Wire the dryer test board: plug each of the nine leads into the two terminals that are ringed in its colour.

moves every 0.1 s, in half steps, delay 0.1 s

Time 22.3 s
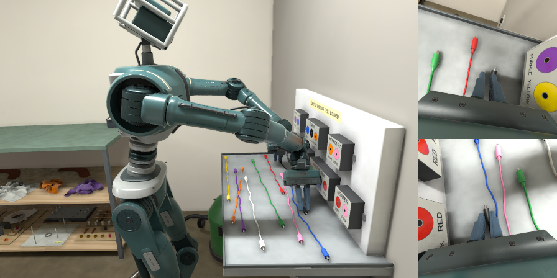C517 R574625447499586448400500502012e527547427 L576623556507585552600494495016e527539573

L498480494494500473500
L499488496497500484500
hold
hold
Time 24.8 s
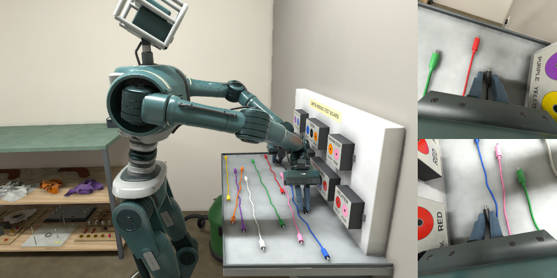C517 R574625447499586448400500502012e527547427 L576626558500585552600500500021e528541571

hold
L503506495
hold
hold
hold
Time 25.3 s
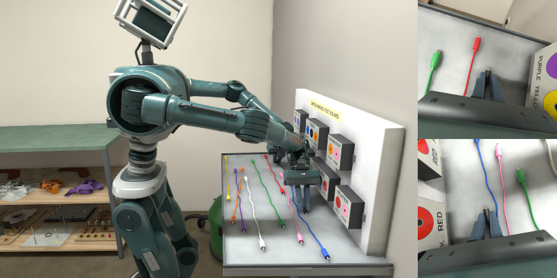C517 R574625447499586448400500502012e527547427 L576626558500585552600500500011e528541571

R497486503 L495484497
R490466503500498500500 L487462498498498499500
R477444500500496500500 L470442503499496498500
R461440501 L447440505
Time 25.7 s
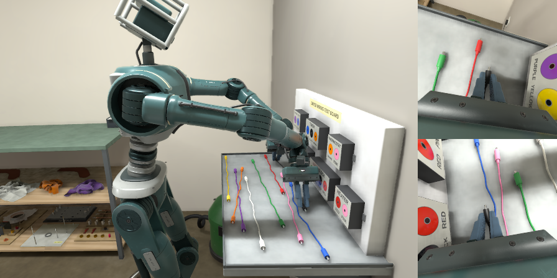C517 R573621448499586449400500501012e528545425 L574621557500586551600500501011e527539573

R447450503500498500500 L431452506502496499500e482456547
R435464505498498501500 L423468506
R426484505498496501500 L414486506501496502500
R424500504 L412502505501496502500
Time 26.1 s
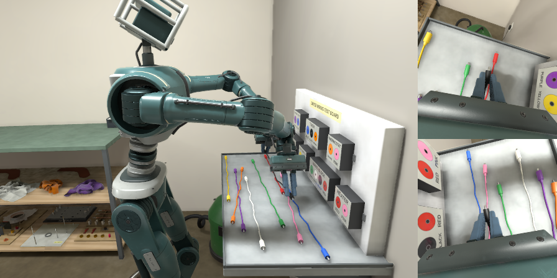C517 R561611449501586449400500498012e527538416 L559612558500586552600499503011e523530583

R428522504501498502500 L416520506501496502500
R435538505501498502500 L423536506500496500500
R451554504501496502500 L439554505500496500500
R467560501 L457564502
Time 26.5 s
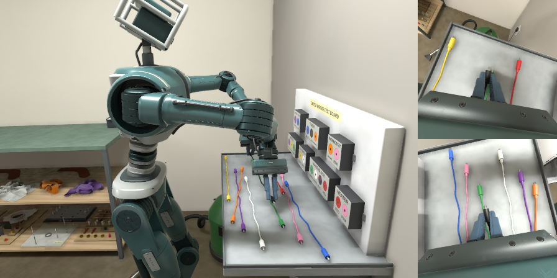C517 R547617450502586449400500496012e526539412 L542617559498586552600499505011e519531590

R484550501 L477554500
R494532500 L491534498
R498514501 L498514499
hold
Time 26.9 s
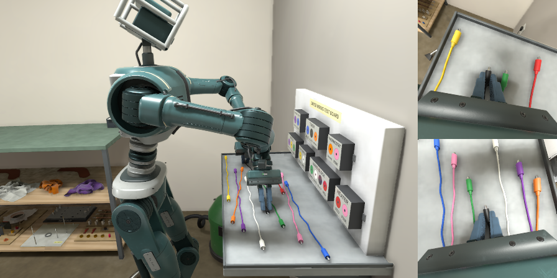C517 R544625450502586449400500495012e526545413 L538626560497585552600500506011e519537589

hold
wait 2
R500500500500500500500 L500500500500500500500
hold
hold
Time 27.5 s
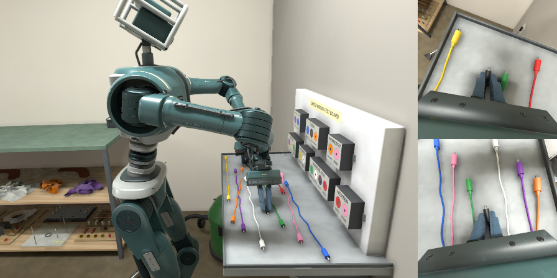C517 R543625450502586449400500495012e526545413 L538626560497585552600499506011e519537589

hold
R502500499500500500510 L500500500500500500510
R500502500 L500502500
R501502502 L500506500498500501500
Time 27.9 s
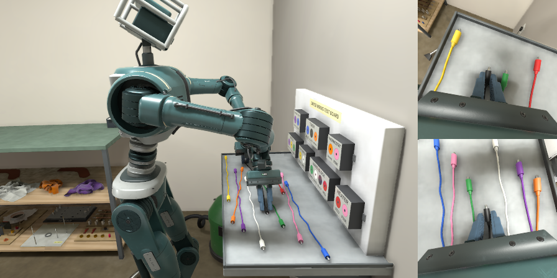C517 R543625450502586449400500495021e526545413 L538626560497585552600499506021e519537589

hold
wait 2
L498504499
R501494502 L498498499
R501484502500498500504 L498488499500498500504
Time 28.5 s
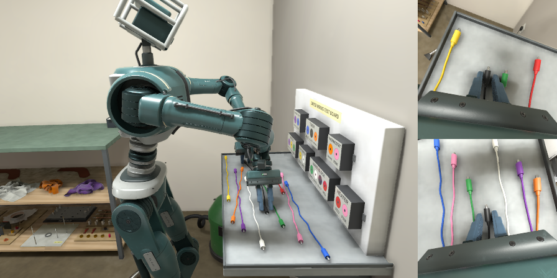C517 R543625450502586448400500495021e526545413 L538626560497586552600499506021e519537589

R505472490500500500500 L509474489500500500500
R509464474500504500500 L523462470500504500500
R518466455500508500500 L541464446500508500500
R526474438501508502500 L553474426500510500500
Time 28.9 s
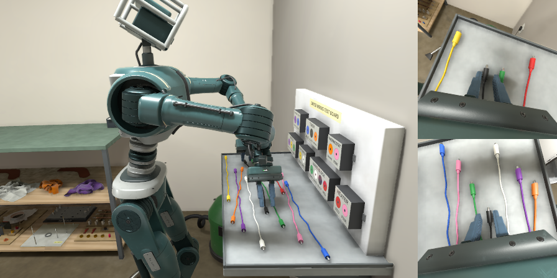C517 R544620448502586448400500496025e526541410 L539621557497586552600500505025e520535588

R530484431501510502500 L563482415498512501500
R531490426500510500500 L564488412498512501500
R531494426500510500500 L565494414500512500500
R532496426500510500500 L564498412500512500500
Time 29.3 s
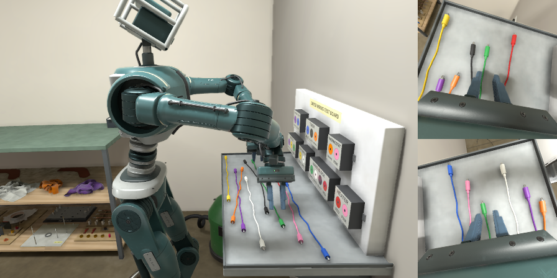C517 R550616434498586449400499503025e522538400 L552617541501586551600500498025e527535574

R531502428500510500500 L564502412500512500500
R534506430499510498500 L565504414498512499500
R530506439500508500500 L556506429498510499500
R524506453500506500500 L544506445498508499500
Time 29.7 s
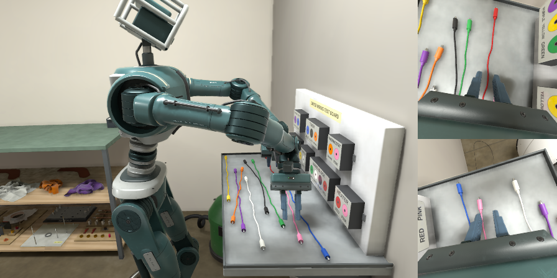C517 R557616419495586449400500510025e519537393 L565617523505586551599500489025e532538555

R514504475500504500500 L526504469500506500500
L509502489
R500500500
hold
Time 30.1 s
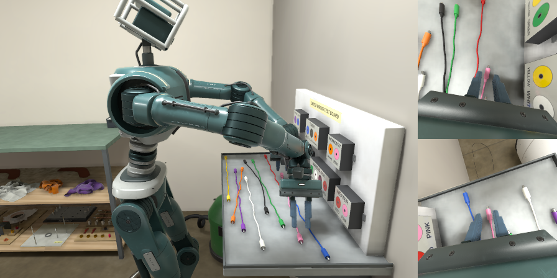C517 R560617412493586449401499513025e518537391 L571618515507586551599500485025e532540545

hold
hold
R499514498 L503514503500502500500
R498526499499500498500 L504526507500504500500
R498534499 L503534510500504500500
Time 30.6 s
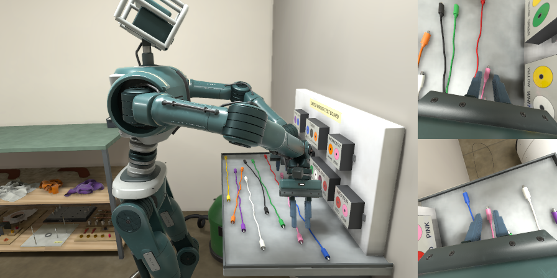C517 R560618412493586449401500513025e518537391 L572619515508586550599500485025e532541546

R498532499 L502532508499504498500
R498528499498498501500 L501528504
R500520500498498501475 L500520500500500500475
R501510502500500500500 L499510498
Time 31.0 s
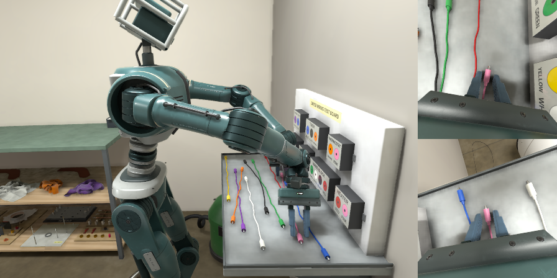C517 R559624412494586449401500513025e518541392 L572625517510586550598500482025e531544545

R499504504 L499504496
hold
hold
hold
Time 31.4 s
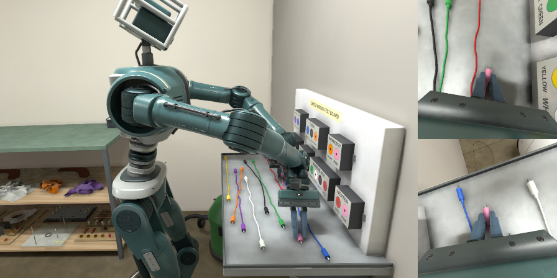C517 R560625412494585448401501513011e518542393 L572626516509586551598500482011e531545544

R500504500
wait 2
R500492500 L500490500
R500476500500498500500 L499474498499502498500
R498456494502492499500 L493452492498508499500
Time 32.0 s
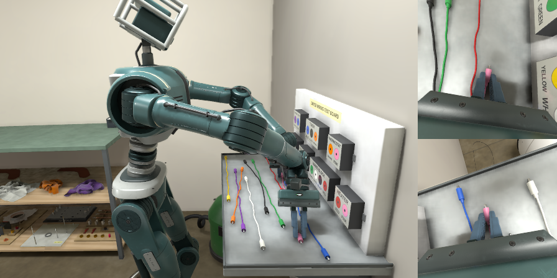C517 R560625413494586449401500513011e518541393 L572626516509586550598500482011e531545545

R497446488502484499500 L485436486497514497500
R494448479501474498500 L476432474494522495500
R493456475501466498500 L472438462492528494500
R490464474501462498500 L473442452491530492500
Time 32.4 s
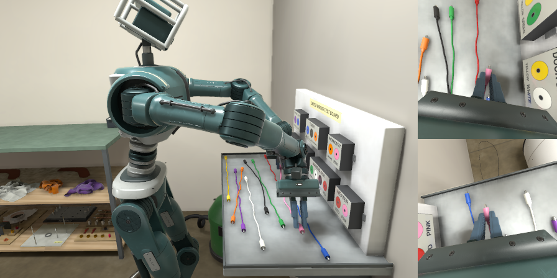C517 R559615410500586449400501502011e515535387 L569614513516587547596497473011e532536550

R490468474504462499500 L476444447491532492500
R489470476504462499500 L477448442490532493500
R490472480503462497500e457476459 L480452439490532493500
R489474484501462498500e455474459 L483454436492532494500
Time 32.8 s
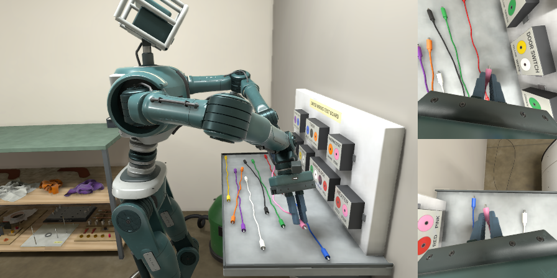C517 R557608405515587453403503474011e506529377 L564602502531588535587489452011e532528551

R492474488501462498500 L484456432492532494500
R495476491503462497500 L486458431490532493500
R500480494503462497500 L487460429490532493500
R508486498503462497500 L489460428490532493500
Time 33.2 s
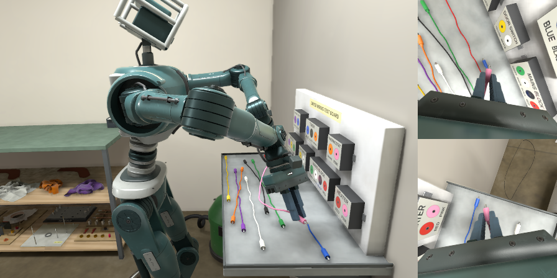C517 R555602402530587460414506448011e497525369 L560593489542588521573481434011e532522548

R515490500503462497500 L491460428491532492500
R518494505504462499500 L493462427491534492500
R519496507503462497500 L495464426490534493500
R522500510503462497500 L499464425490532493500
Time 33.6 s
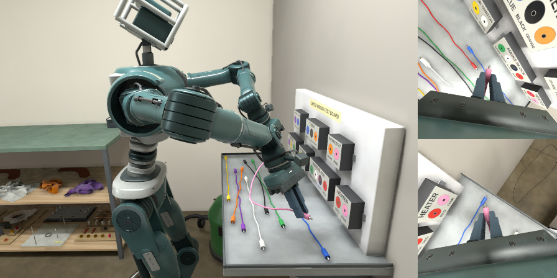C517 R557600402540587472432508427011e490525364 L558585473550587504554472421011e531518544

R521504515503462497500 L503462426490532493500
R522504517501462498500 L507466423491532492500
R522506519503462497500 L513468423490532493500
R525506520503462497500 L521472421490532493500
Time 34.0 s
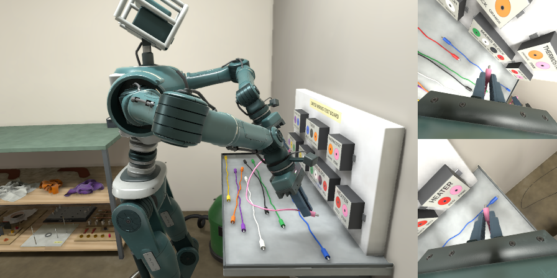C517 R562600405548586486455510411011e486526362 L558577458553583486533464413011e531516539

R525508522503462497500e502494501 L529476421490532493500
R528508523503462497500 L539486420491532492500
R531508522503464497500 L546496424491530492500
R528508517501472498500 L545502439492524494500
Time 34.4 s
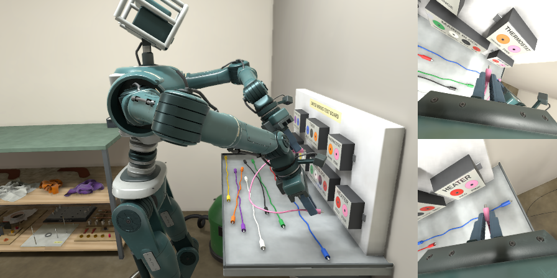C517 R568602410552585503484513402011e488525363 L565572439552578466507456410011e530519530

R520506513501480498500 L534504459494518495500
R517502508500490500500e510510505 L525502478
R515500502e510512505 L519502492
R510500499e507508504 L510502499
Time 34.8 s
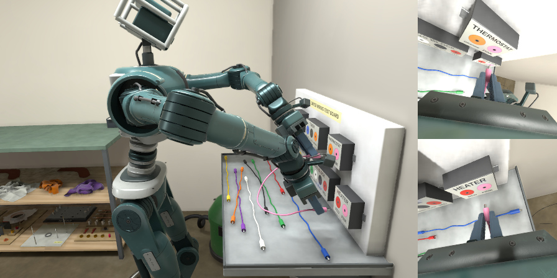C517 R573603412552585510497514401011e490527364 L572572431550576458496453412011e529523527

Re502502501 L504500501
L501500502
R500500500
R502500499 L502498501
R513498494 L513496500
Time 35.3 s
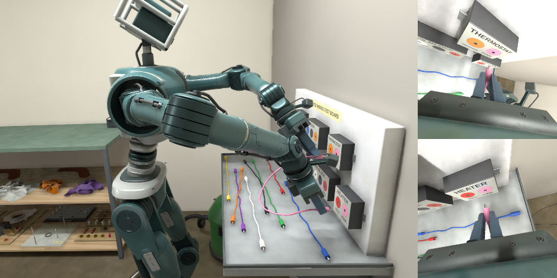C517 R574603412552585510496513401011e490527364 L573572431550576458497453412011e530523527

R524498491 L523492500
R531498491 L527494498499500502500
R527498494 L527496498
R524498495499500498500 L525498499
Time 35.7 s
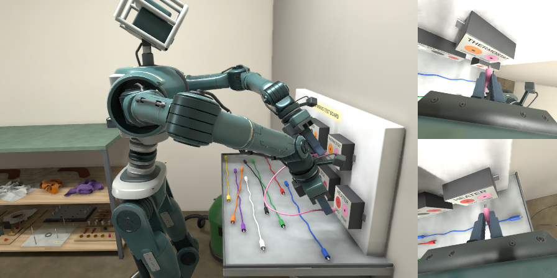C517 R578603411552585510496514401011e492527366 L577571431550576458497453412011e529523526

R522498498 L521500500
R523500500 L521500500499500498500
R525498499499500498500 L523500501
R529496498501500496500 L528498502501498496500
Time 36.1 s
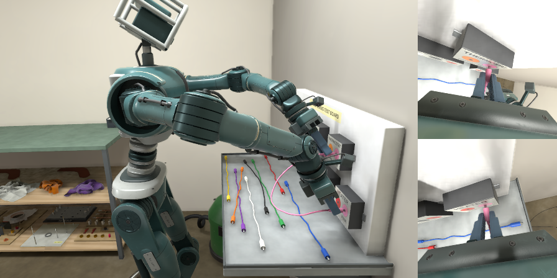C517 R582603410552585510496513401011e495527367 L581571431550576458497453412011e529524524

R535496498500500494500 L532498503
R539496497 L535498504
R537496498 L537498504
R537494498 L537498504
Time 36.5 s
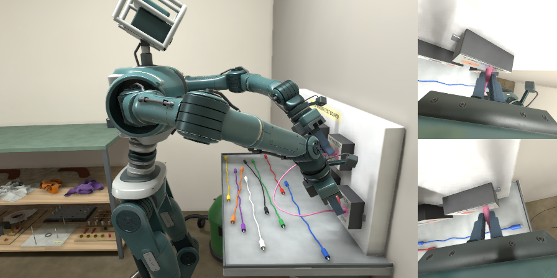C517 R584603410551586510497513401011e497527369 L583571431549576458497454412011e528526522

R537494498
hold
hold
R515496500500502494500 L515498502498496494500
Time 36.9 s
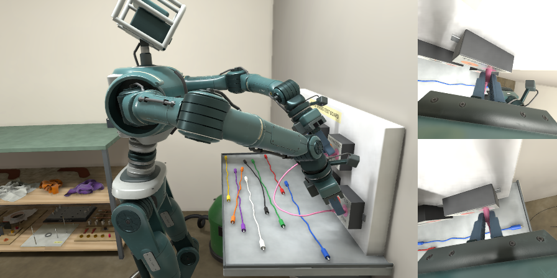C517 R584603410550586510497513401011e498527369 L583571431549577458497454411011e528526522

R498498501 L498500501497498497500
R494498502501500496500 L494500500
hold
hold
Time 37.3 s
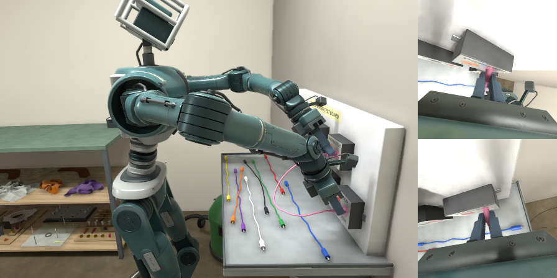C517 R584603410552585509496513401011e496527368 L583571431550575457497452412011e529525524

R499498502500500500510 L498500501500500500510
R501498502 L500500500
R500498500
R496498499 L496496501
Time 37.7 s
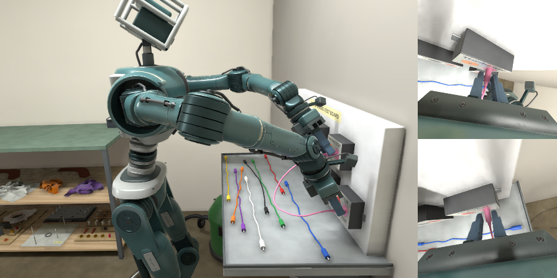C517 R584602410552585509496513401021e496527368 L583571431550575457497452412021e529525524

R483490499 L485490506501498502500
R471482494500502500500 L473482514502496501500
R461476487500510500500 L463480523502490501500
R454476478499520502500 L463480532505482503500
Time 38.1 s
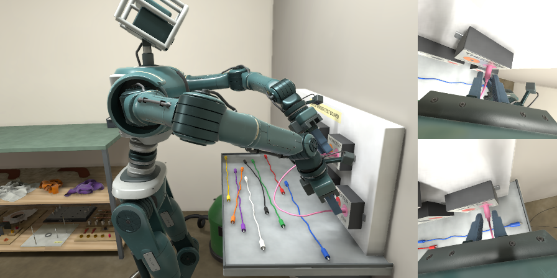C517 R581601410552585509496513401021e493527366 L580569432550576458498453412021e529523526

R456482469499530502500 L467486537506472507500
R462490463499534502500e473490487 L471490538509466508500
R460496462497536503500e476492488 L472496539509464510500
R454496465497536503500 L470500540509464510500
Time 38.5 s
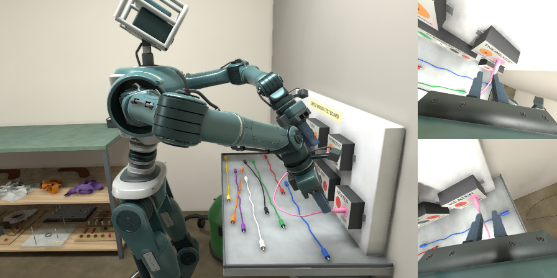C517 R572597404552586499477513403021e486526362 L573566439553579471516457411021e529517528

R442494467497536503500 L463504544509464510500
R434494474497536503500 L458510548510464507500
R432496489497536503500 L460518562510464507500
R435498505497536503500 L466524577509464508500
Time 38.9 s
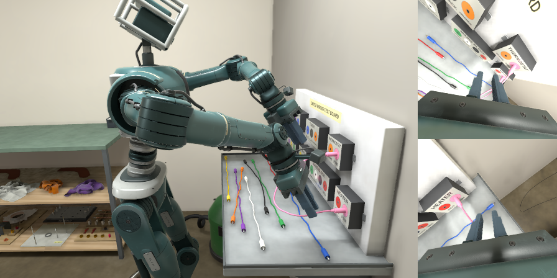C517 R560596397548586484453510412021e479526359 L565567448553584490541465416021e528513528

R440500522497536503500 L476530588507466510500
R443500533497534503500 L481534593509468510500
R446502543497532503500 L487538598509468508500
R448506549499532502500 L492538600509468508500
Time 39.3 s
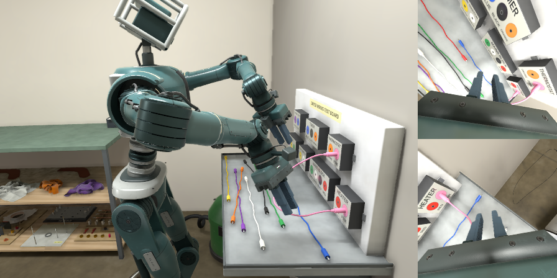C517 R548595401541587471432508427021e480526360 L560573466548587508562473427021e530513535

R450508556499530502500e566492535 L497536603509470508500e504504557
R453510560499530502500 L499536602506472507500
R458514564497528503500 L501536602506474507500
R461520568499526502500 L501536602508474506500
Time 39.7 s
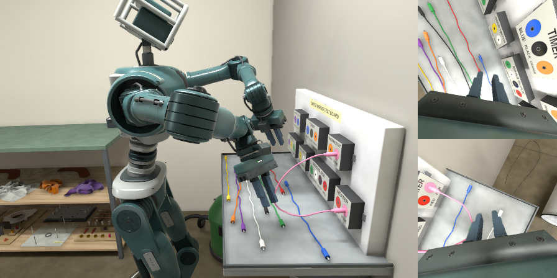C517 R537597412533587462418506443021e493525366 L559581487540589522578480441021e531514547

R469526572499526502500 L503534603508476506500
R478532573499526502504 L505534603506476507504
R493532577499524502500 L507534602506476507500
R505534580499522502500 L507536602506478507500
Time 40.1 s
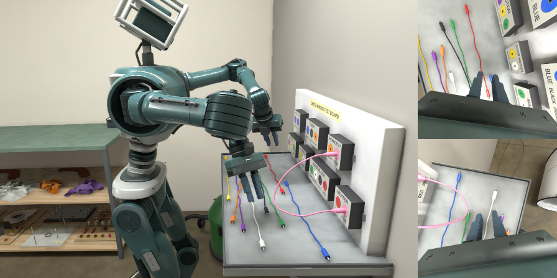C517 R530602427523587456409504460023e510530380 L559588508531589533588486455023e530517561

R522532581498522501500 L507536602506478505500
R535530584498522501500 L507536602506478505500
R546526585500520500500 L509536602506480505500
R551522587501520502500 L509538602506480505500
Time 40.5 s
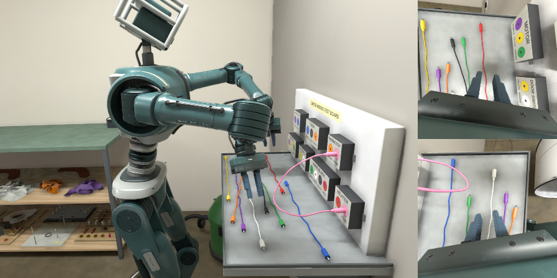C517 R535610446513586451403502477025e524539404 L561597532520589541595492471025e526522577

R554520586501520502500 L508538600506480505500
R558518585500518500500 L510540597506480505500e480510539
R562514584500518500500 L509542595506482505500e481512535
R566512583498518501500 L510544591506482505500
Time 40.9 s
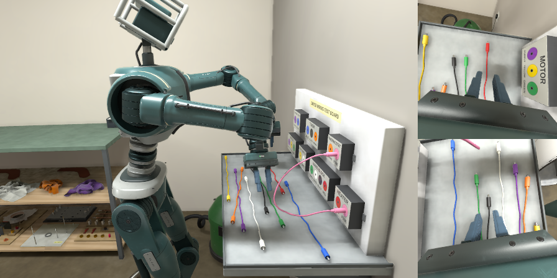C517 R547614464505586450400501491025e528544425 L563605553511588547599496485025e521525586

R571512577498516501500 L508546583506482505500
R570512569500516500500 L507546573503484503500
R561508551501512498500 L506538555502488501500
R543504533499508498500 L504528536502492501500
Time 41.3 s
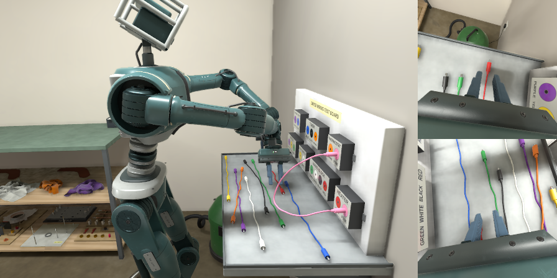C517 R560616480497586449400499504025e526547447 L564614570502586550600499497025e519530590

R525502515 L501514518
L500506506
R504500499
hold
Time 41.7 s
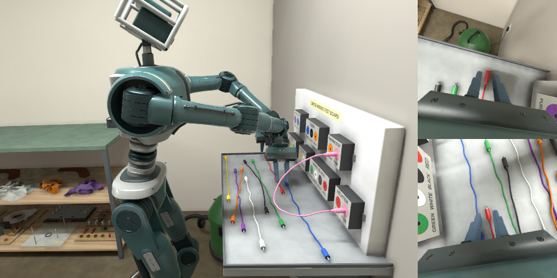C517 R564616483496585448400500507025e525548453 L565617573501586551600500499025e519531590

hold
hold
R501514498502498499500 L502512499500502500500
R501528496502496499500 L504528501500504500500
R500538494500494500500 L505538503501506502500
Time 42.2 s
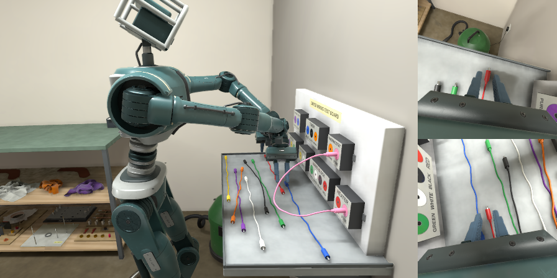C517 R565618482497586449400500505025e524549452 L565619573501586551600500498025e519533589

R501538496 L504536501
R499530498500498500500 L504530499
R500522500500498500475 L502520499499502498475
R501510502 L499512498
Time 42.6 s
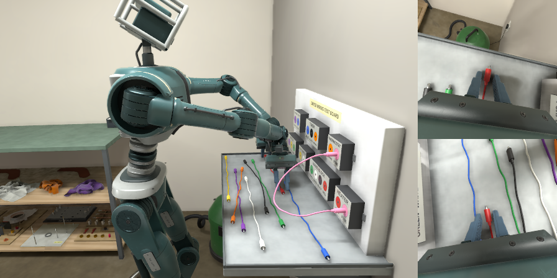C517 R565625482499586449400500503024e523553453 L566626573502586551600500496025e520537587

R499506504 L499504496500500500500
hold
hold
hold
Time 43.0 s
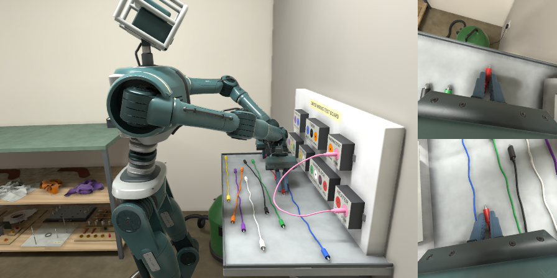C517 R565625482499586448400501503012e523553454 L566626573502585552600500496011e521537587

R497492503 L501490498
R494478502 L501476496
R479462492502496499500 L500456487498504499500
R457458481502492499500 L497446476498510499500
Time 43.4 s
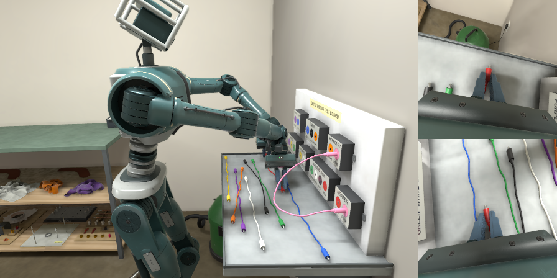C517 R564623482499586449400500502012e524552453 L566623573502586551600500496011e520535588

R436468467502486499500 L495452456497514497500
R422480454502484499500 L493462440497518497500
R418484441501482498500 L490470424497520497500
R419484430501480498500 L489472412496520495500e520480467
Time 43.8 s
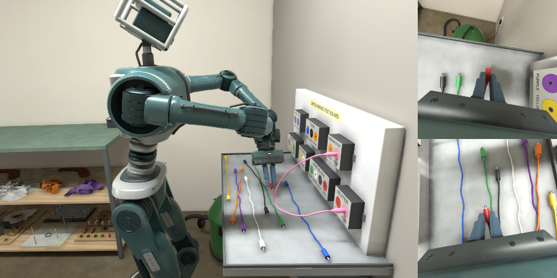C517 R551617475506587451400502491012e528546435 L565614563510587548599497484011e520530589

R423482423502478499500 L488474401494522495500
R429480421502478499500 L488476395494524495500
R437478420503476497500 L487478391494524495500
R448472422503476497500 L489478391494524495500
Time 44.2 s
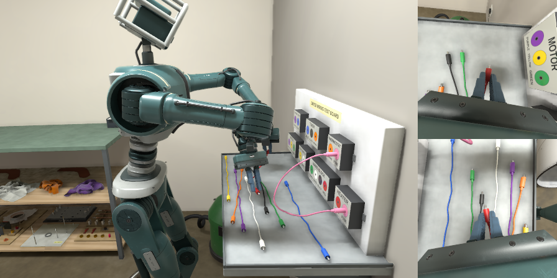C517 R535613459516587454403505475012e527541416 L562609542521588543595493468011e524527581

R464468421501474498500 L489478391494526495500
R480462425501474498500 L489478391494526495500
R498464430503474497500 L493480390492528494500
R516470433503472497500 L499484390492528494500
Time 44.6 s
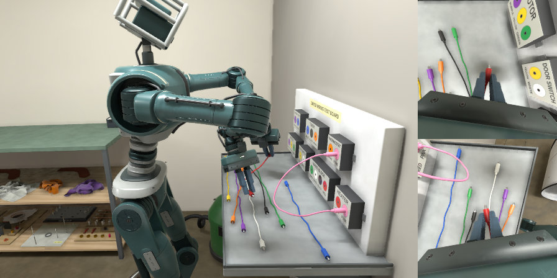C517 R529605444527588460410508458012e521534397 L559604519531588535587489452011e529526569

R532478432503470497500 L505488388492530494500
R545484435505470496500 L509490389494530495500
R553490441505468496500 L514494390492532494500
R557494446505466494500 L515500389491534492500
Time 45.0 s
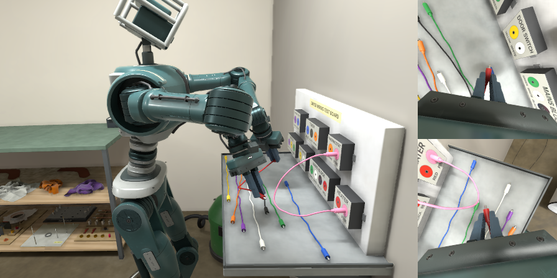C517 R536601430536588470421512440012e508527378 L561601496541588523574483435011e532526555

R557496454505464494500 L517504393491536492500
R557500458505464494500 L518504397491538492500
R557502469505462494500 L521504406491538492500
R560504478507462494500 L520506413491538492500
